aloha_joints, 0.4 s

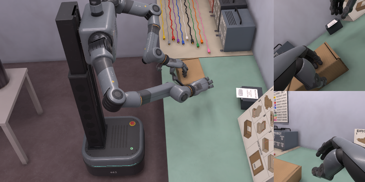R joints 19 75 -44 111 62 1 42, 598 -208 954, 26 67 -69, 90 10 42, 32, tips 17 22 124, 26 71 125, 6 71 124, -15 71 121. L joints 62 31 -95 113 10 -91 113, 488 -45 877, 21 2 -98, -97 -9 -21, 36, tips 16 -21 123, 26 -74 125, 6 -71 124, -15 -74 121. Torso joints 683. Base. Camera 349 -1508 2181, -6 72 -69, 100 2 -7
[1.073, 0.542, -1.658, 1.969, 0.174, -1.584, 1.970, 0.37, 0.016, -0.021, 0.123, 0.026, -0.074, 0.125, 0.006, -0.071, 0.124, -0.015, -0.074, 0.121, 0.331, 1.305, -0.777, 1.943, 1.089, 0.010, 0.735, 0.34, 0.017, 0.022, 0.124, 0.026, 0.071, 0.125, 0.006, 0.071, 0.124, -0.015, 0.071, 0.121, 0.683, 0.000, 0.000, 0.000]

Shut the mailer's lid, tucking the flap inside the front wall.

[1.070, 0.539, -1.660, 1.962, 0.177, -1.580, 1.969, 0.37, 0.017, -0.020, 0.123, 0.026, -0.072, 0.124, 0.006, -0.074, 0.125, -0.015, -0.074, 0.121, 0.337, 1.305, -0.783, 1.940, 1.091, 0.012, 0.735, 0.34, 0.017, 0.022, 0.124, 0.026, 0.071, 0.125, 0.006, 0.071, 0.125, -0.015, 0.071, 0.121, 0.683, 0.000, 0.000, 0.000]
